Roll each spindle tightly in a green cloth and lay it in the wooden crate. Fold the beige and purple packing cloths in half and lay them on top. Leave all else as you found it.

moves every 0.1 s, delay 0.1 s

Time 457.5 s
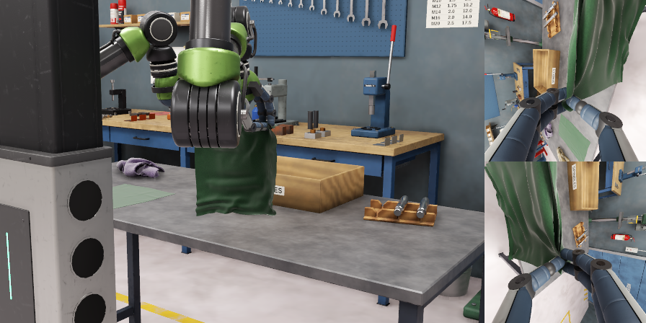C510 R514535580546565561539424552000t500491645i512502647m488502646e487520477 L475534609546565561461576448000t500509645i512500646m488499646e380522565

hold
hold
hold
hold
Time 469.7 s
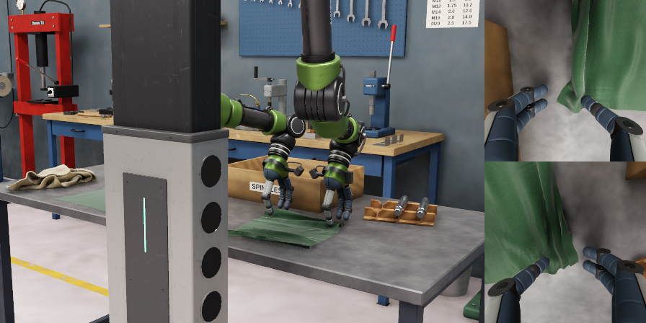C510 R565606649504600505560493580050t500467646i512535646m488534647e543522584 L527606678504600505440507420050t500533645i512466647m488466647e466521644

R498483497506500496500 L498483497506500495500
R499488499504500497500 L499488499504500497500
L500493500
R500497501
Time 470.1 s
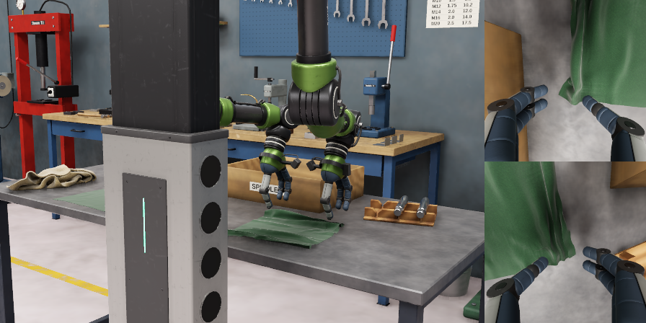C510 R565600648510599513559484579052t500465646i512535646m488534647e540524577 L526600677510599513441516421052t500535645i512466647m488466647e460523639

hold
hold
hold
hold
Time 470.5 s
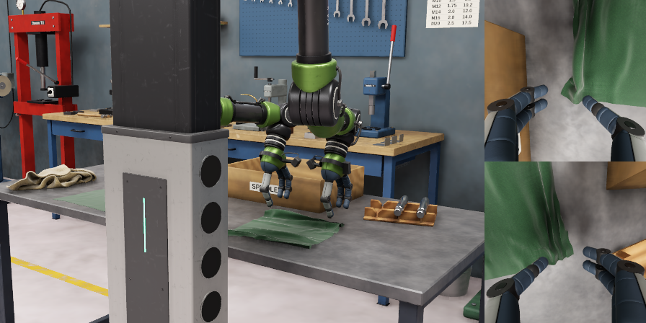C510 R565600649510599513559483579052t500465646i512535646m488534647e539524576 L526600678510599513441517421052t500535645i512466647m488466647e460523639

hold
hold
L499500499
hold
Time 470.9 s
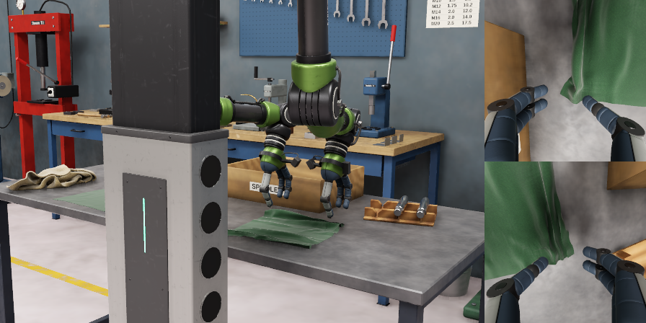C510 R565600649510599513559483579052t500465646i512535646m488534647e539524576 L526600678510599513441517421052t500535645i512466647m488466647e460523639

hold
hold
R502498500501497499500t500504500i500496500m500496500 L497499498501500499500
R506496501500494498500i500495500m500495500 L494498497
R511494502500489497500t500504500 L490497496
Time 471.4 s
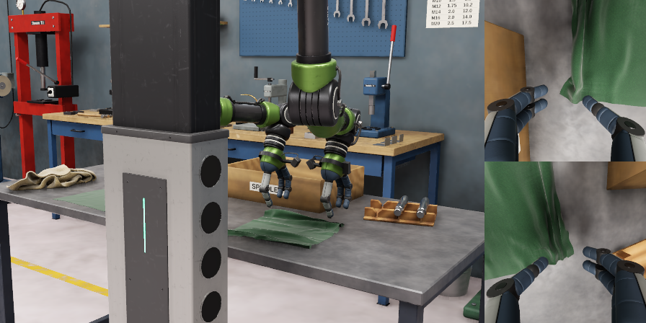C510 R565600649510599514558483579051t500466646i512534646m488533647e539524576 L526600677510599514441517421052t500535645i512466647m488466647e459523639

R515491503500486497500t500504499 L487496496502500499500
R519490505500482496500t500511497i500492499m500492498 L484496495502500499500
R521489505500480495500t500501500i500499500m500499500 L482496493502500498500
R523488506499478494500m500501500 L481496493502500498500
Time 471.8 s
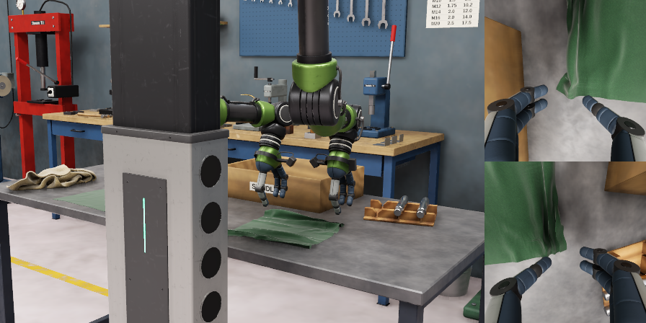C510 R570598650511598515546481587039t500472645i512529646m488528646e540523578 L522599676511598515441519421052t500535645i512466647m488466647e455524636

R523488505499478494500t500495502 L481496493502500498500
R523487505498478494500 L481496493502500499500
R523487506499478494500 L481496493502500499500
R523488507498478495500 L481496492502500499500
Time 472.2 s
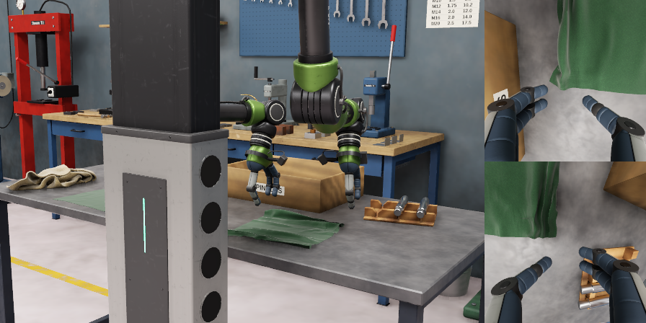C510 R577594652513598517522480595041t500471646i512529646m488529646e541523580 L517598674513598517441522422052t500535645i512466647m488466647e448524632

R522491508498478496500 L481497492
R521493509496478498500 L482498492
R521495510496478498500 L483498492
R521496511495477499500 L484499492
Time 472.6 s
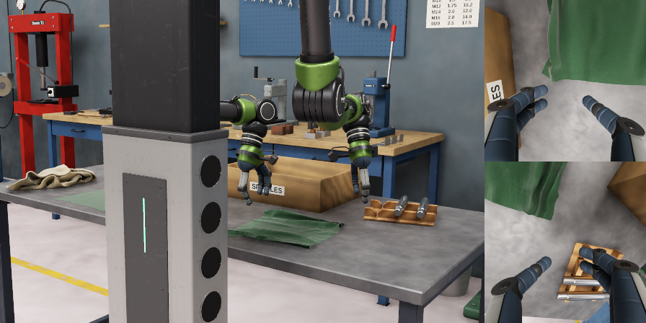C510 R585591655513597519497482598041t500470646i512529646m488529646e543522583 L511597672514597519442524422052t500535645i512466647m488466647e442524628

R521498511495478499500 L484499491
R521498512494478499500 L484500491
R520498512494478499500 L484500491
R520498512494478499500 L484500492
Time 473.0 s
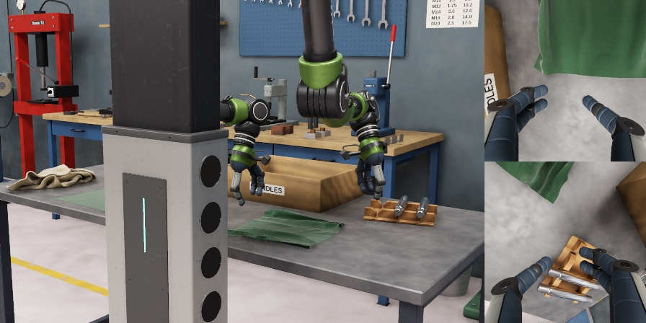C510 R592590659509598516472487595041t500470646i512529646m488529646e546521589 L506596669514597519442524422052t500535645i512466647m488466647e438524624

R520498512495478500500 L484499492
R520498512495478500500 L484499491
R520498512495477499500 L484499491
R520498512495477499500 L484500491
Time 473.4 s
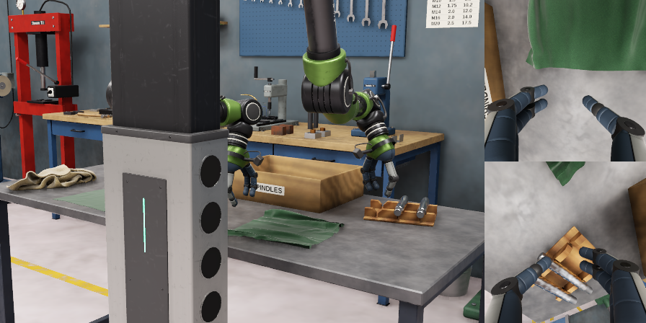C510 R598590663506599511449493586041t500470646i512529646m488529646e549518595 L500596667514597519442524422052t500535645i512466647m488466647e433523621

R520499512495478499500 L483500491
R520500513495478500500 L481501490
R520502513495478500500 L478501489
R519503513496477501500 L476501488
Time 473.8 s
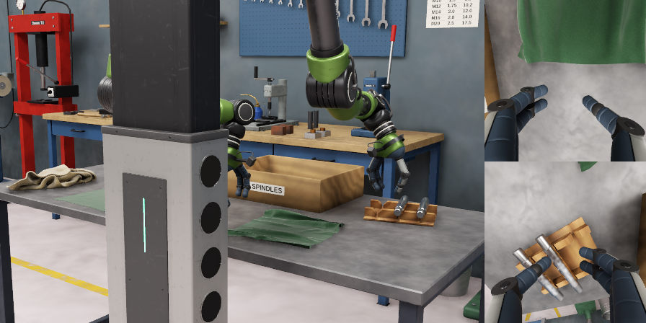C510 R604589666504600507431498573041t500470646i512529646m488529646e552516600 L496596665514597519442524422052t500535645i512466647m488466647e429522618

R518505513496478501500 L475501487
R517506512497479501500 L475502487
R515506511497481501500 L477502487499500501500
R512505509498484501500 L480502489
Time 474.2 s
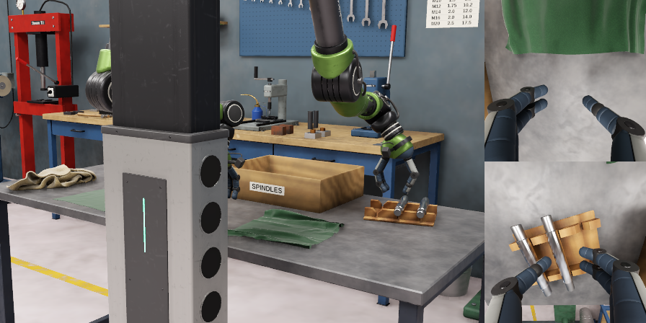C510 R611591672502600502414500551041t500470646i512529646m488529646e556512605 L487597661514597519442524422052t500535645i512466647m488466647e423520612

R509503507499488501500 L485501492
R506502504 L491500495
R503500502500496500500
hold
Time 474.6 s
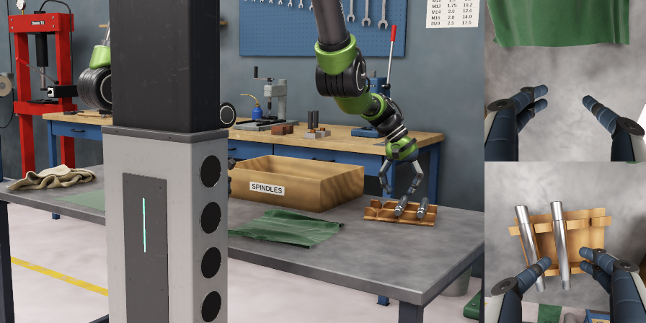C510 R614593674500600500407500538041t500470646i512529646m488529646e559510608 L482598658514597518442522422052t500535645i512466647m488466647e420518609

hold
R499499499500500500500
hold
R500501498
R501504498500501500500
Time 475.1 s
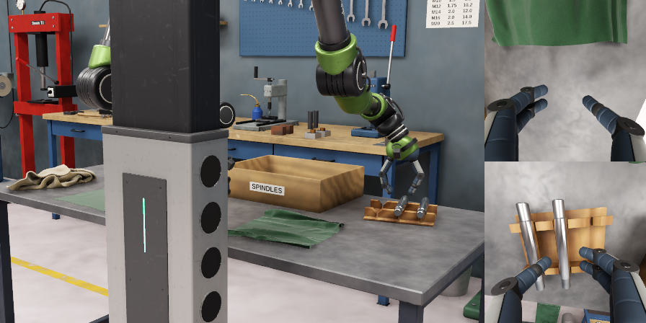C510 R615593674500600500407500536041t500470646i512529646m488529646e559510609 L482598658513597518441522422052t500535645i512466647m488466647e419518609

R502509498
R503514498
R502518498
R502519498
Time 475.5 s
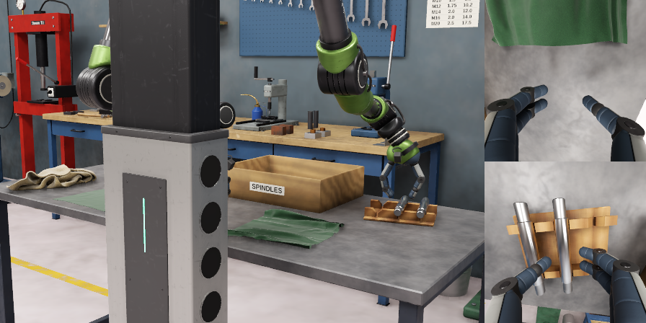C510 R616596674500600500407500536041t500470646i512529646m488529646e560509610 L482598658513597518441522422052t500535645i512466647m488466647e419518609

R500518498
R500515498
R499510499
R499507499
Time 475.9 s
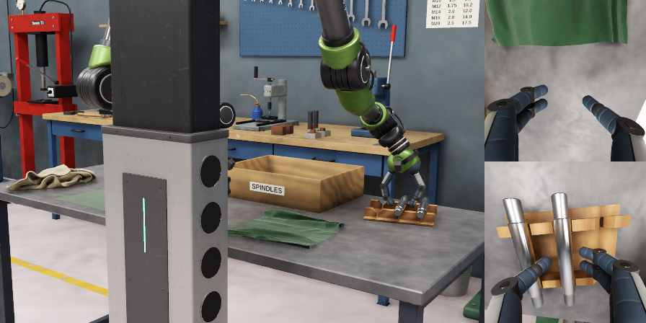C510 R616602674500600500407500536041t500470646i512529646m488529646e562506613 L482598658513597518441522422052t500535645i512466647m488466647e419518609

hold
hold
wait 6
Rt500506499i500496500m500496500
hold
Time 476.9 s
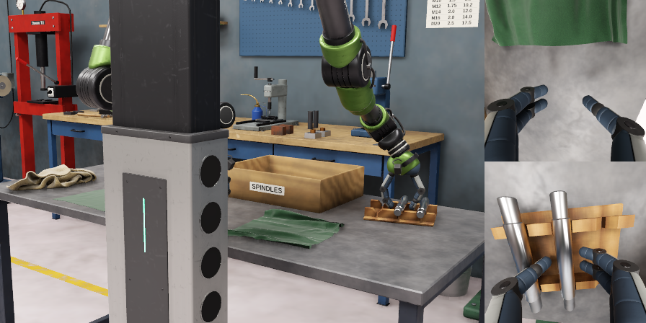C510 R616603674500600500407500536041t500470646i512529646m488529646e563505615 L482598658513598518441522422052t500535645i512466647m488466647e419518609

Rt500506499i500496500m500496500
Rt500505500i500496500m500496500
Rt500504500i500496500m500496500
Rt500504500i500496500m500496500
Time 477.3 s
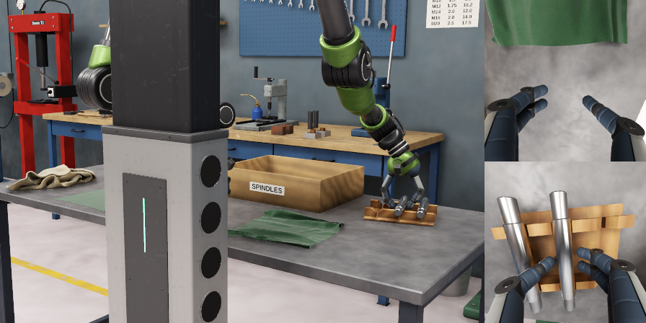C510 R616603674500600500407500536032t500476645i512525646m488525646e563505615 L482598658513597518441522422052t500535645i512466647m488466647e419518609

Rt500504500i500496500m500496500
Rt500504500i500496500m500496500
Rt500499500i500496500m500496500
Ri500496500m500496500
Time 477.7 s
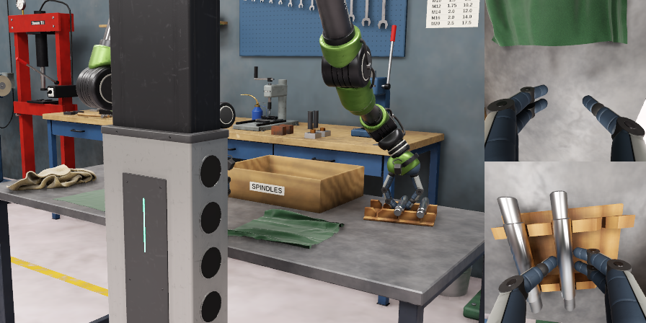C510 R616603674500600500407500536022t500480645i512520646m488520646e563505615 L482598658513597518441522422052t500535645i512466647m488466647e419518609

Rt500506498i500497499m500497499
Rt500519493i500489496m500489496
R500499498t500529486i500480491m500480491
Rt500530484i500477490m500477490
hold
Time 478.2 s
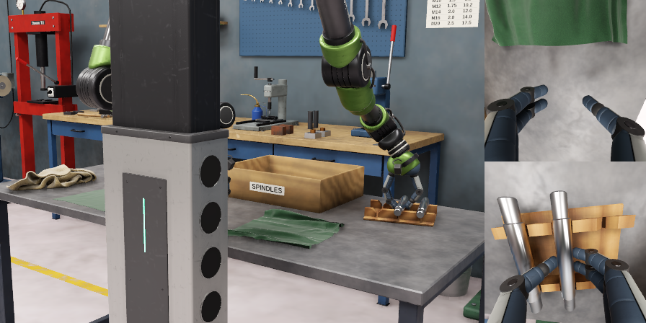C510 R616604674500600500407500536018t500482645i512518646m488518646e563505615 L482598658513598518441522422052t500535645i512466647m488466647e419518609

Rm500476490
Rt500528486
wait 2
R499493499
R499486499
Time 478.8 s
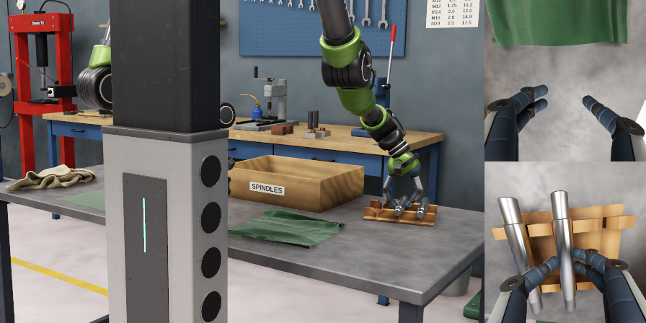C510 R616604674500600500407500536017t500483644i512518646m488518646e563505614 L482598658513598518441522422052t500535645i512466647m488466647e419518609

R497477498500501500500
R494469497501503501500
R485466491501507502500 L499500499
R478469486502511503500
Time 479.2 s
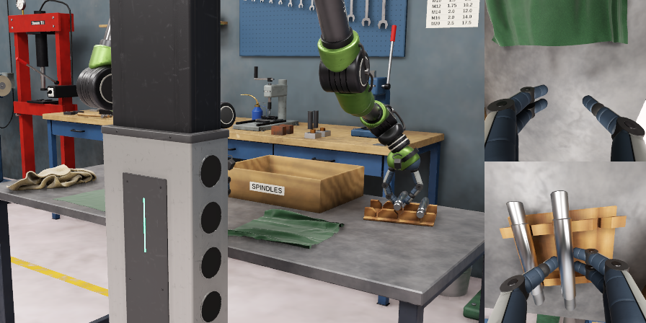C510 R615599673500600500407500537017t500483644i512518646m488518646e560508610 L482598658513598518441522422052t500535645i512466647m488466647e419518609

R472478483503515504500
R471487483503518504500
R470494483504519504500
R470499484504520504500
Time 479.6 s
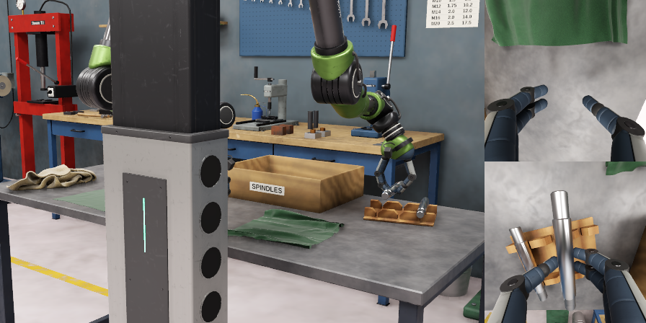C510 R608591669496600503414495550017t500483644i512518646m488518646e555514602 L482598658513597518441522422052t500535645i512466647m488466647e419518609

R470501483504520505500
R470501483504520505500
R470501483504520505500
R469501483504520504500
